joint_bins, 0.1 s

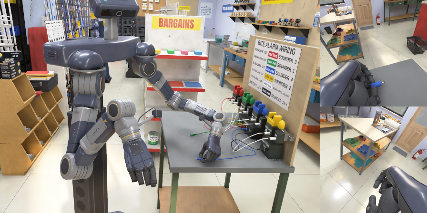R joints 67 28 -47 126 14 -105 43, 423 -344 183, 19 18 -97, 70 -71 0, 8, tips 17 30 106, 18 63 108, 7 44 74, -10 40 66, -21 39 60. L joints 56 45 -80 70 91 -76 -43, 437 155 1, -42 -27 -87, -54 84 0, 1, tips 18 -35 106, 18 -57 107, 7 -44 68, -10 -40 61, -21 -39 55. Torso joints 627. Base. Camera 722 -942 661, -40 85 -33, 90 44 5

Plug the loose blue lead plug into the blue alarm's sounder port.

128 128 128 128 128 128 128 22 128 128 128 128 128 128 128 128 128 128 128 128 128 128 128 127 130 130 130 129 125 130 0 128 128 128 128 128 128 128 128 129 128 128 128 128 128 128 128 128 128 128
